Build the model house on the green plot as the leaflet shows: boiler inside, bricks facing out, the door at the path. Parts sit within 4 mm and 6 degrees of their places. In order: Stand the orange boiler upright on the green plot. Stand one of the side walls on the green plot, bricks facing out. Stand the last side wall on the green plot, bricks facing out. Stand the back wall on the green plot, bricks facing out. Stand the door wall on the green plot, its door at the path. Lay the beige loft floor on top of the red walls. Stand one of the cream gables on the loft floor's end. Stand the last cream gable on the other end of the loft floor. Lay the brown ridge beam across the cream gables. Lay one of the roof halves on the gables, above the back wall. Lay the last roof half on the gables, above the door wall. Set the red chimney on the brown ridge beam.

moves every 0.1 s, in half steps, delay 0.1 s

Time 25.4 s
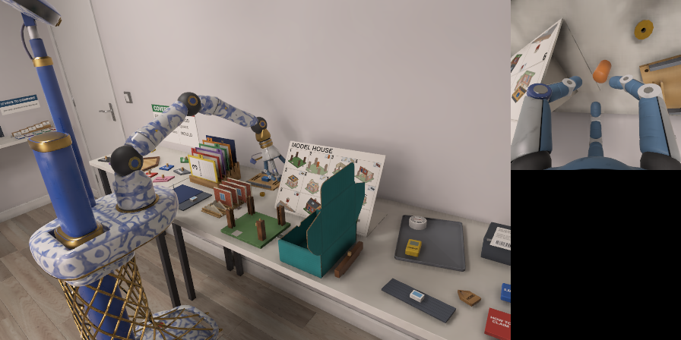C523 R512664617528594481511517598047t500468647i527516646m473516646e427570602

R511540494499500498500
R510546497
R504542499
R499536498
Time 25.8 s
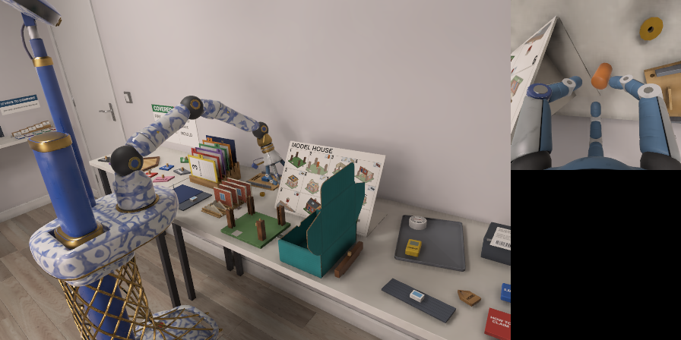C523 R514674617528594480511518598047t500468647i527516646m473516646e430576603

R500526500502500499500
R500514500
hold
hold
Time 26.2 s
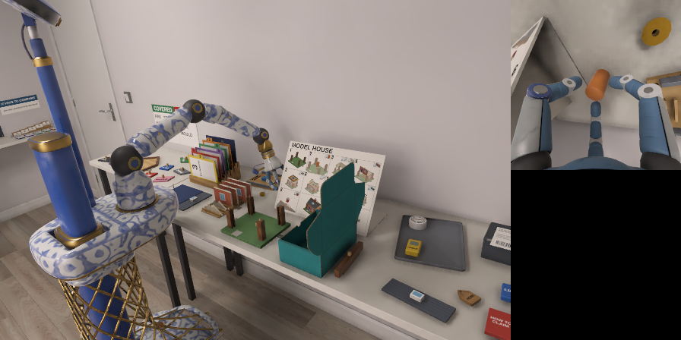C523 R514677617528594480511517598047t500468647i527516646m473516646e430578603

Rt500503500i498499500m502499500
Rt500508500i493496500m507496500
Rt500512500i490495500m510495500
Rt500511500i490494500m510494500
Rt500503499i496498499m504498499
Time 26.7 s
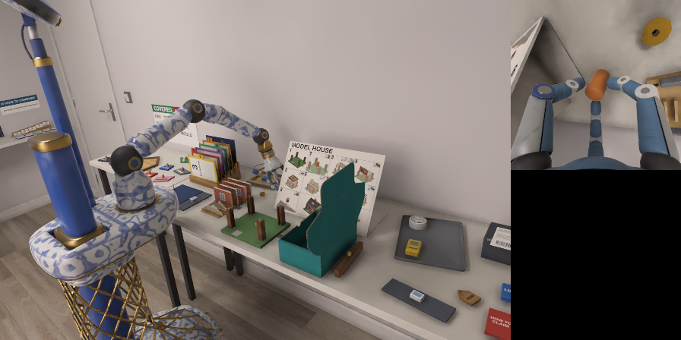C523 R514677617529594480511517598031t500477647i521512646m479512646e430578603

Rt500507497i491494496m509495496
Rt500512494i485491492m515492492
Rt500513494i485491492m515491492
R499496498t500512495
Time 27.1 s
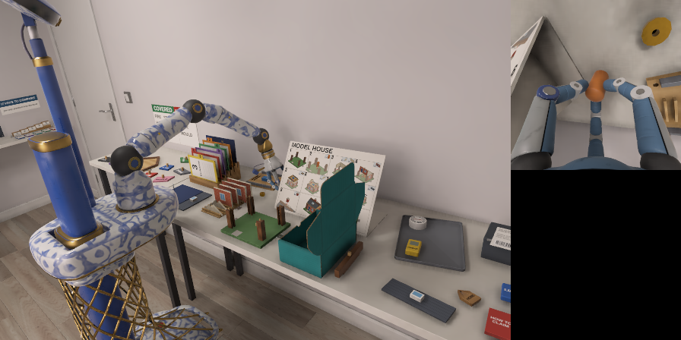C523 R514677617529594480511517598025t500480646i518510646m482511646e430578603

R496480501t500511495
R494464502
R491462502
R490470503
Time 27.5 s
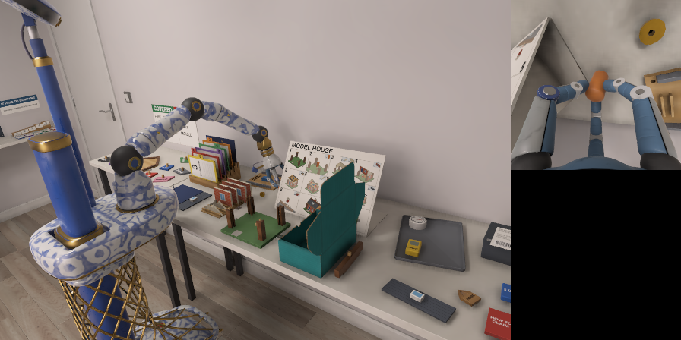C523 R513672617529594481511517598025t500480646i518510646m483510645e428574603

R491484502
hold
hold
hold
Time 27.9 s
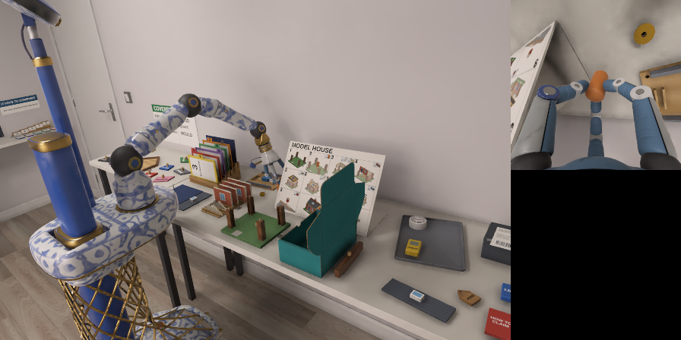C523 R512669617529594480511517598025t500480646i518510646m483510645e427572603

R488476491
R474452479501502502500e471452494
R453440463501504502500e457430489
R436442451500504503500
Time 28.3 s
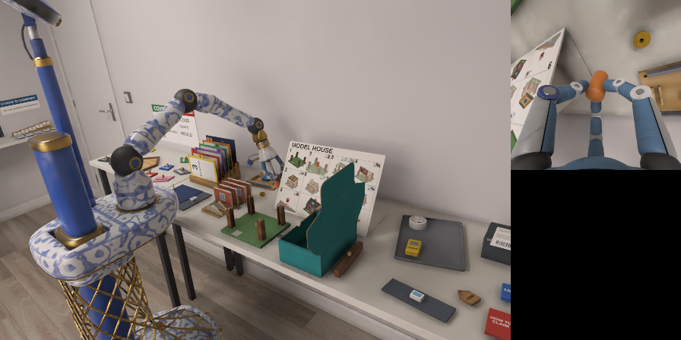C523 R506661613528594481512516598009t500486643i510506642m490506642e422562602

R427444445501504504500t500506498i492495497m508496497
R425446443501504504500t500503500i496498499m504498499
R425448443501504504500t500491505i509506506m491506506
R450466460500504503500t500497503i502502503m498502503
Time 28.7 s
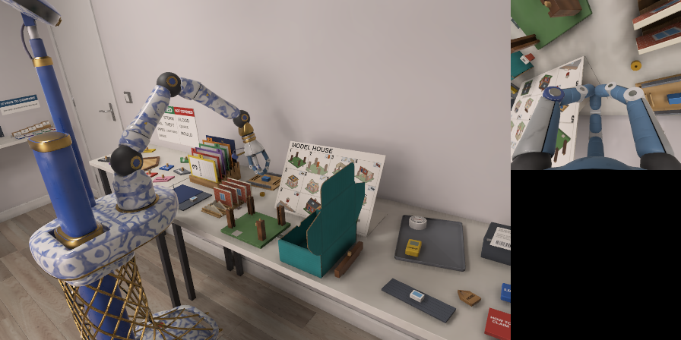C523 R488649600526595482514515598006t500487644i509505643m491505643e410544594

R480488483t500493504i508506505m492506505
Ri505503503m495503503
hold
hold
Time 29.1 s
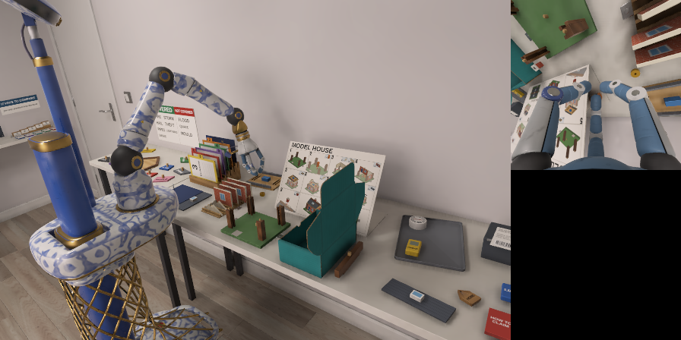C523 R487648599525595481515516598018t500483647i515508646m486508646e408542592

hold
hold
R511504524501512492500t500495500i504502500m496502500
R524510549501524482500t500490500i509505500m491505500
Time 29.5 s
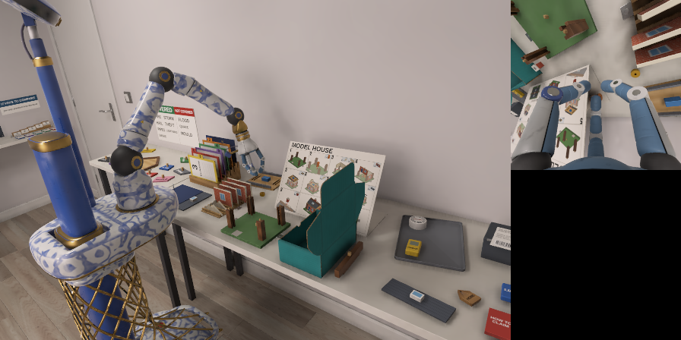C523 R489649603528594480522514597023t500480647i517509647m483510647e408544594

R542526563502538473500t500487500i512507500m488507500
R559540563507548465500t500490500
R573550555509550458500
R581554542511548457500
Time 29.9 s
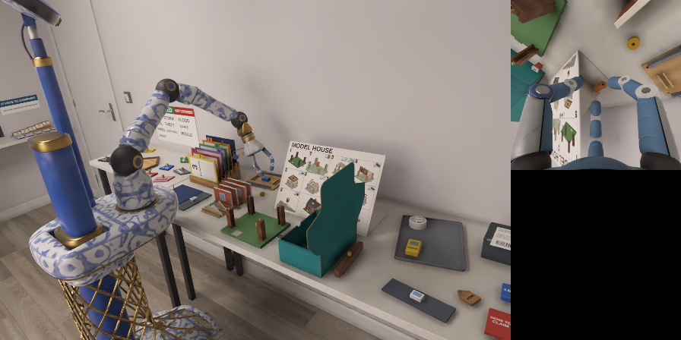C523 R501656614540587472552504585046t500469647i527515647m473515647e408562610

R586554525514548455500
R588554511515546454500
R582550499515540456500
R570544487514532462500
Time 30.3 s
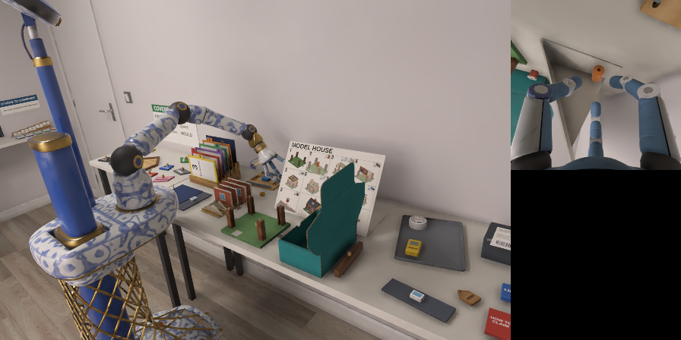C523 R521669616555574462576474559047t500468647i528516647m472516647e413587619

R548532484511520474500
R525522486508508487500
R511510492
hold
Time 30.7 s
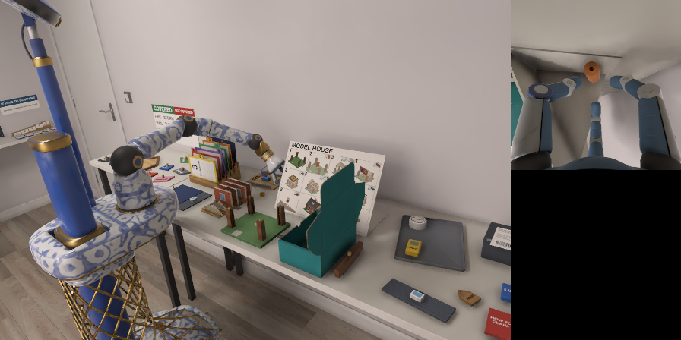C523 R526673614559571461577465553048t500468647i528516647m472516647e416597619

hold
hold
R505512486499494498500
R509524476499490498500
R514526475500492500500
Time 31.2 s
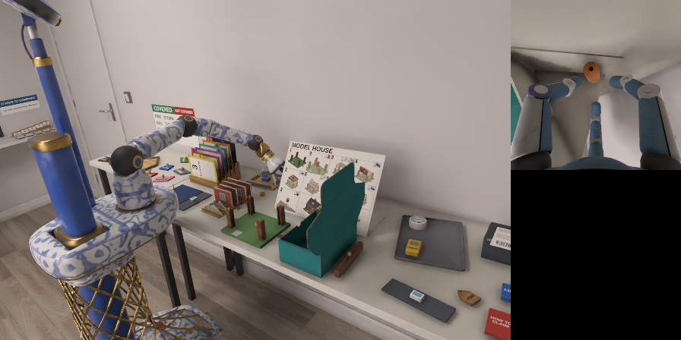C523 R527675612561570463575464555048t500468647i528516647m472516647e417597619

R517524482500496500500
R518524487
R517522490
R516518491
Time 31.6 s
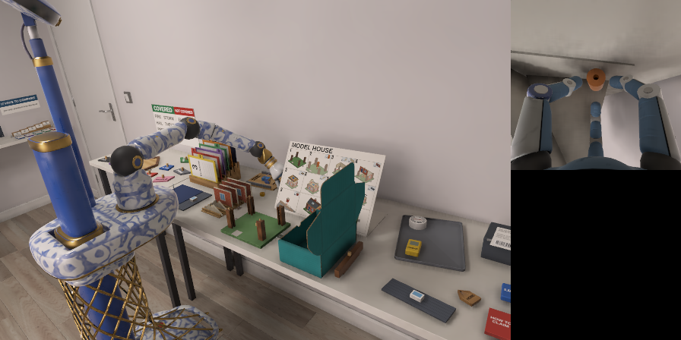C523 R530680608562570464574464557048t500468647i528516647m472516647e420600617

R514516492500498500500
R508510494
hold
hold
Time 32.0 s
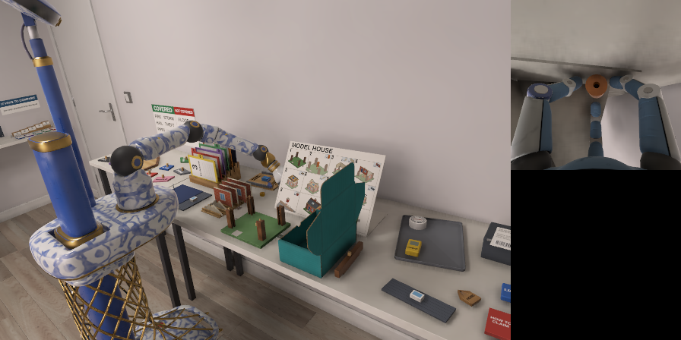C523 R533683607562570465573464558047t500469647i528516647m472516647e422602615

Rt500503500i497498500m503499500
Rt500508500i492496500m507496500
Rt500512500i489494500m510494500
Rt500506500i495497500m505497500
Rt500505498i494496497m506496497
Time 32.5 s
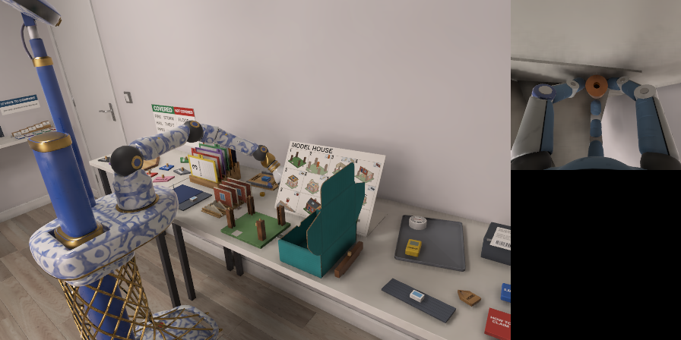C523 R533683607562570465573464558031t500477647i521513648m480512647e422602615

Rt500507496i489493494m509495495
R500498500t500510495i486491493m512493494
R497490502i488491494m511494495
R489480506t500508497i491491495m508496497
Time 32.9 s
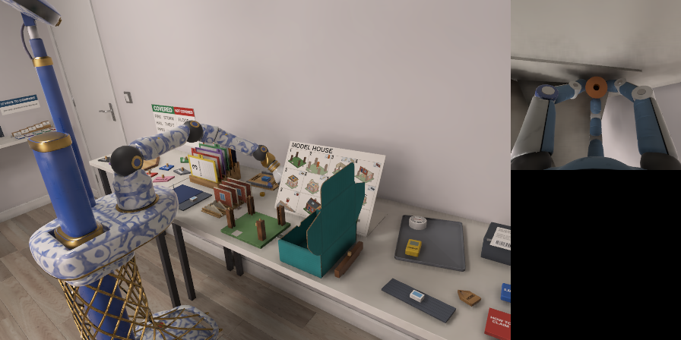C523 R533682607562570465573464558027t500478646i518513646m482510645e422602616

R483472510t500507497i494491496m504498498
R477468512t500508497i495490496m499501501
R475466514m498501502
R475468514i495489496m498501501
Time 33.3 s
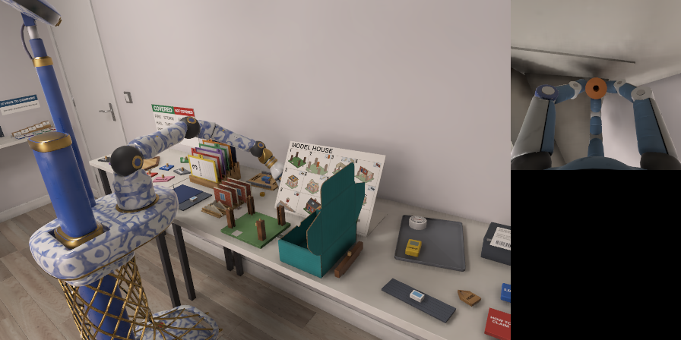C523 R528675610562570465573464558024t500478646i517513646m486508644e417595618

R481474512m504498498
R488482507
R492492503
Rt500509496i494489495m502498499
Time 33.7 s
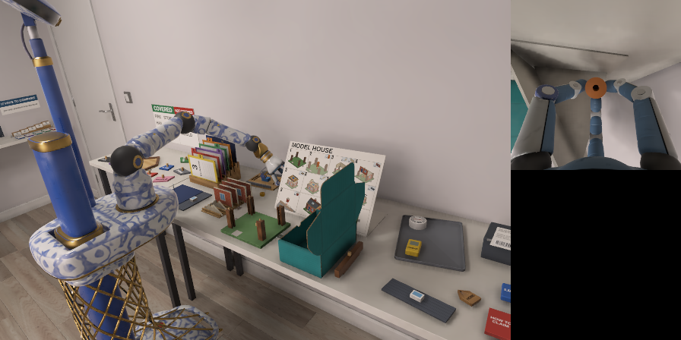C523 R525671612562570465573464558023t500477646i518512646m488507643e414592619

Ri493489495
hold
R496498501500500503500
R473490508498492511500e484472502
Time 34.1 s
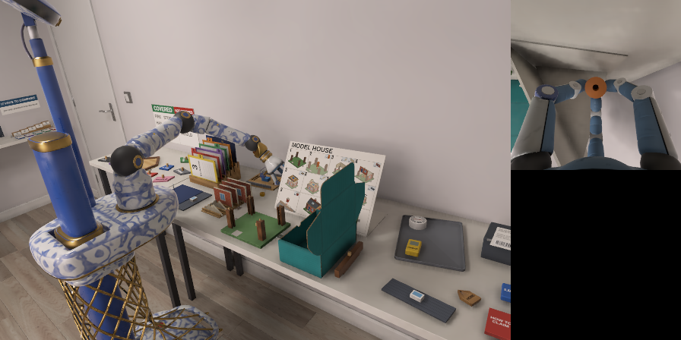C523 R525671612562570465573465558023t500477646i519511646m488507643e414592619

R447480509499482518500e473438500
R425472506500472523500t500510496i492488495m502498499e468400487
R416468498499466526500
R416466478501462524500
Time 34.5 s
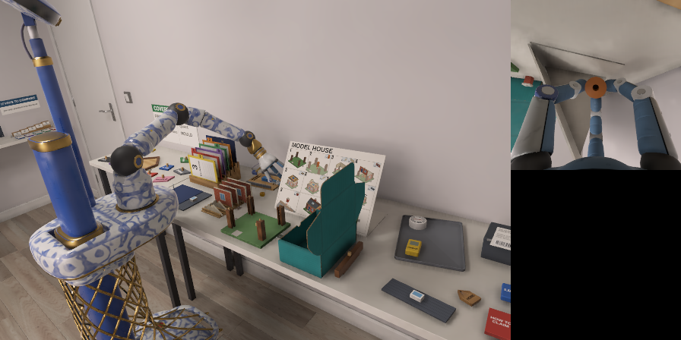C523 R512667614557578474567474570022t500477646i519511646m488507643e407573617

R421466457504458522500
R435470433505458516500
R452472416507460510500
R468478407508464504500
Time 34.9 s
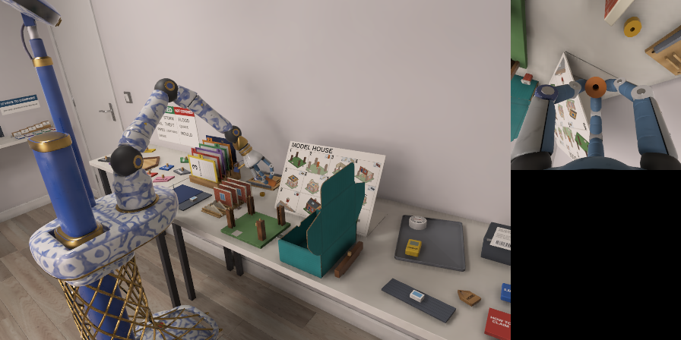C523 R497661604552585493545479587022t500477646i519511646m489507643e409547597

R480480403509466498500
R484482402508466494500
R486484401508468494500
R486488401508468491500t500511495i492488494m500498499
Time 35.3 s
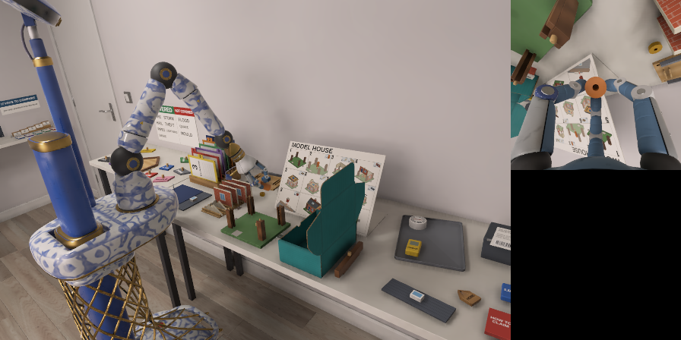C523 R492656581554583513518473595022t500477646i519511646m489507643e417534567

R486492401510466490500
R480500403512466489500
R473508403513466488500t500510496m501499500e517510395
R466518408513466488500e522522409
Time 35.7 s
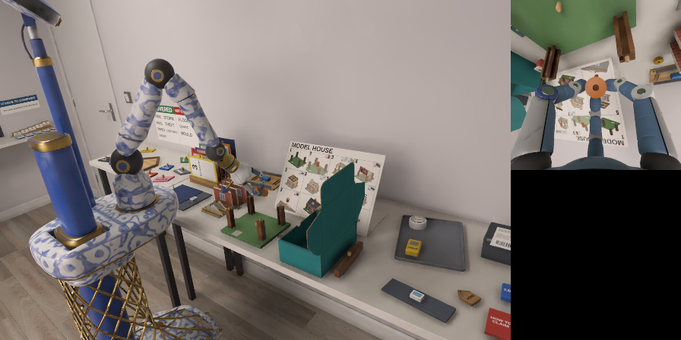C523 R487655560557576533491466594022t500478646i519511646m488506642e420533540

R460528413512468486500e529534411
R456540421512470486500
R453552430512472486500
R454562445510476487500
